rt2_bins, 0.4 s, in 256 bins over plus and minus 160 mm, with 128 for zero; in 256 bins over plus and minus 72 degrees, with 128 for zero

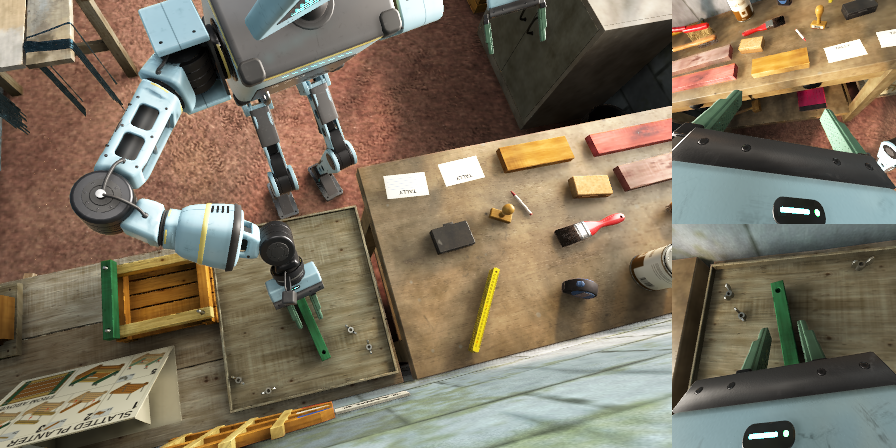R 632 -238 58, 69 -1 -73, -2 -100 -1, 38. L 255 520 183, 81 -11 -58, -39 -84 -39, 110. Base. Camera 730 -250 964, -28 17 -94, 44 90 3

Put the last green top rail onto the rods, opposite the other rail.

0 133 128 111 128 128 128 166 128 128 128 128 128 128 0 128 128 128
